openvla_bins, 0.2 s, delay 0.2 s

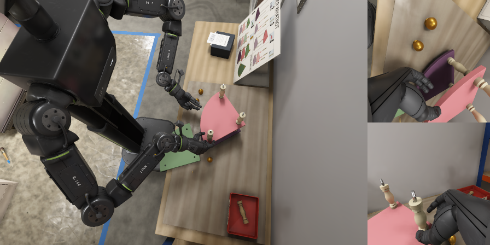R 101 63 777, 57 -32 76, 74 61 -29, 26, tips 12 13 104, 13 66 106, 5 36 62, -8 34 54, -18 33 48. L 68 -83 890, 78 51 -36, -19 -36 -92, 35, tips 12 -15 104, 20 -63 106, 5 -63 105, -8 -34 55, -18 -33 50. Base. Camera 941, -8 -34 -94

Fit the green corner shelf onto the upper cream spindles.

127 129 127 128 128 128 81 128 128 128 128 128 128 128 128 128 128 128 128 128 128 129 128 128 128 128 128 128 112 128 128 128 128 128 128 128 128 128 128 128 128 128 128 128 128 128 128
